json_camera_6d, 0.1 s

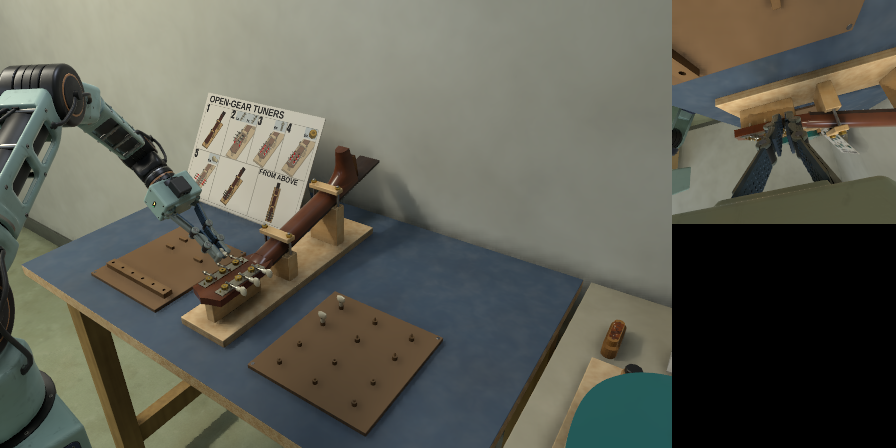R -244 55 1098, 65 76 -10, 59 -41 69, 7. Base. Camera 672, -2 -87 -50
{"arm": {"position": [-0.244, 0.055, 1.098], "rotation": [-0.480, 0.507, 0.716, 0.592, -0.415, 0.691], "gripper": 0.007}, "base": [0.000, 0.000, 0.000]}

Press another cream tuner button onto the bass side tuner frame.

{"arm": {"position": [-0.237, 0.056, 1.094], "rotation": [-0.481, 0.505, 0.717, 0.593, -0.415, 0.690], "gripper": 0.000}, "base": [0.000, 0.000, 0.000]}
